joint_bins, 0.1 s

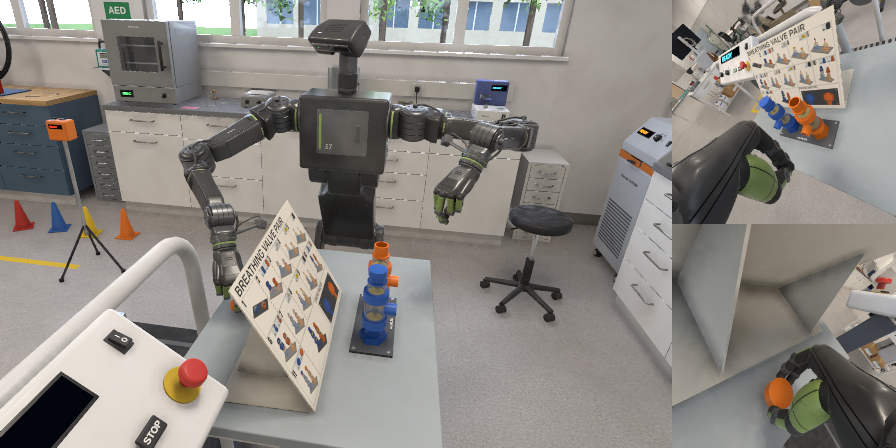R joints 65 40 -82 80 -114 42 -169, 588 -174 31, 0 0 -100, 85 53 0, 34, tips 15 22 124, 23 72 125, 6 72 125, -10 42 56, -22 42 51. L joints 79 84 -69 116 99 -63 -9, 420 318 243, -1 1 -100, -76 65 1, 0, tips 14 -44 119, 19 -49 124, 7 -47 123, -10 -43 57, -22 -42 52. Torso joints 459. Base. Camera 1455 216 692, -89 -15 -43, -18 98 3

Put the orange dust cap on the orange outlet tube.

135 131 130 135 132 137 130 53 128 128 128 128 128 128 128 128 128 128 128 128 128 128 128 128 128 128 128 128 128 128 0 127 134 131 129 125 130 128 125 130 127 127 127 128 127 127 128 128 128 128
